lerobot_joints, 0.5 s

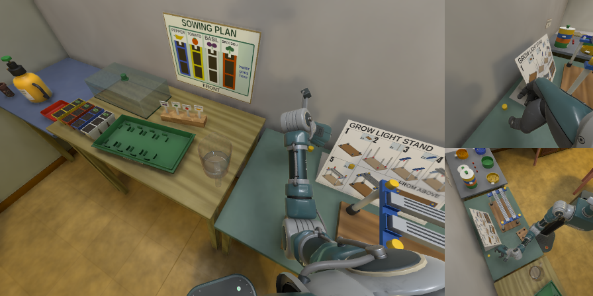R joints 18 13 17 97 -36 -92 103, 514 -489 191, 49 -28 -83, -50 -87 1, 28, tips 14 17 124, 15 76 125, 6 44 74, -10 40 66, -21 39 60. Torso joints 783. Base. Head -15 52. Camera 126 -23 737, 59 -16 -79, -26 -97 0
{"j1.pos": 17.6, "j2.pos": 13.0, "j3.pos": 17.0, "j4.pos": 97.0, "j5.pos": -36.3, "j6.pos": -91.9, "j7.pos": 102.8, "grip.pos": 29, "thumb_x.pos": 14.5, "thumb_y.pos": 16.9, "thumb_z.pos": 124.4, "index_x.pos": 15.2, "index_y.pos": 76.4, "index_z.pos": 125.2, "middle_x.pos": 6.4, "middle_y.pos": 43.9, "middle_z.pos": 74.4, "ring_x.pos": -9.6, "ring_y.pos": 40.3, "ring_z.pos": 66.0, "little_x.pos": -21.3, "little_y.pos": 39.1, "little_z.pos": 59.8, "t1.pos": 783.2, "forward.pos": 0.0, "left.pos": 0.0, "turn_left.pos": 0.0, "pan.pos": -14.9, "tilt.pos": 52.0}

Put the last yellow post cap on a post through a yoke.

{"j1.pos": 26.7, "j2.pos": 13.9, "j3.pos": 15.7, "j4.pos": 65.3, "j5.pos": -43.6, "j6.pos": -79.5, "j7.pos": 126.7, "grip.pos": 29, "thumb_x.pos": 14.3, "thumb_y.pos": 17.4, "thumb_z.pos": 124.4, "index_x.pos": 15.2, "index_y.pos": 76.4, "index_z.pos": 125.2, "middle_x.pos": 6.4, "middle_y.pos": 43.9, "middle_z.pos": 74.5, "ring_x.pos": -9.7, "ring_y.pos": 40.5, "ring_z.pos": 65.3, "little_x.pos": -20.7, "little_y.pos": 38.9, "little_z.pos": 59.0, "t1.pos": 783.0, "forward.pos": 0.0, "left.pos": 0.1, "turn_left.pos": 0.0, "pan.pos": -14.9, "tilt.pos": 52.0}
